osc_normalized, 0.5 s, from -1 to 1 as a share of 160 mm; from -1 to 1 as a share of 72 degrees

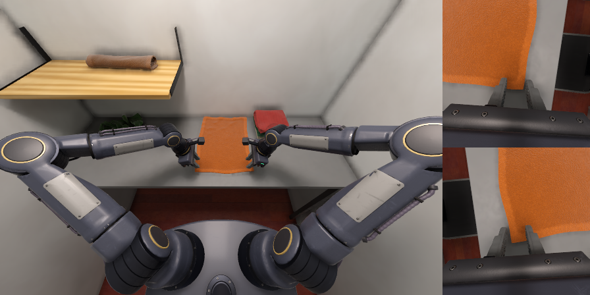R 422 -132 871, 9 30 -95, 100 -3 9, 32. L 423 115 871, 9 -30 -95, -100 -3 -9, 32. Base. Head 0 52. Camera 48 0 1468, 61 0 -79, 0 -100 0

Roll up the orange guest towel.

[-0.012, -0.033, -0.062, 0.167, 0.022, 0.022, 0.42, -0.011, 0.006, -0.064, -0.171, 0.025, -0.018, 0.41, 0.000, 0.000, 0.000, 0.000, 0.000]
